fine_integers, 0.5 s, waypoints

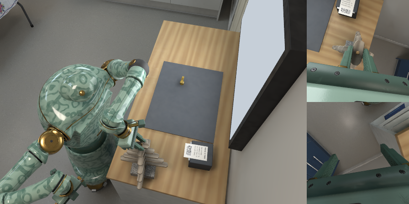R 338 -367 121, 0 0 -100, 9 100 0, 110. L 515 -70 281, 47 18 -87, 34 -94 -1, 27. Base. Camera 770 -401 1239, -28 47 -84, 87 49 -1
33796,-36666,12096,-1419,-31380,-5,11000,51517,-7031,28095,-28994,-5080,-7730,2654,0,0,0

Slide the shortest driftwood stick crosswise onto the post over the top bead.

33803,-36662,12098,-1419,-31379,4,11000,51545,-7002,27832,-29004,-5078,-7763,45,-2,0,1
